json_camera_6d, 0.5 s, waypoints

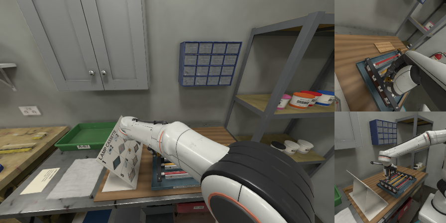R -53 245 670, 0 87 50, 83 -28 48, 15, tips 21 44 176, 34 80 178, 9 82 177, -14 60 80, -31 60 72. Base. Head -5 28. Camera 680, 0 -89 -46
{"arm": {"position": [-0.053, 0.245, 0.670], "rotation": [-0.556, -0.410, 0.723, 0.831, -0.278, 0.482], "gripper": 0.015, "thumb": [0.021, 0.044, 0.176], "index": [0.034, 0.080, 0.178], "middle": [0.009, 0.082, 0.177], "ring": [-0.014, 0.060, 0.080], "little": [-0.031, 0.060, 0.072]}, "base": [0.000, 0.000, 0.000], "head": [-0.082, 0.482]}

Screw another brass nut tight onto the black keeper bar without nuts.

{"arm": {"position": [-0.046, 0.315, 0.585], "rotation": [-0.555, -0.397, 0.731, 0.832, -0.271, 0.484], "gripper": 0.000, "thumb": [0.022, 0.056, 0.173], "index": [0.033, 0.073, 0.176], "middle": [0.008, 0.077, 0.175], "ring": [-0.014, 0.060, 0.080], "little": [-0.031, 0.059, 0.073]}, "base": [0.000, 0.000, 0.000], "head": [-0.082, 0.482]}
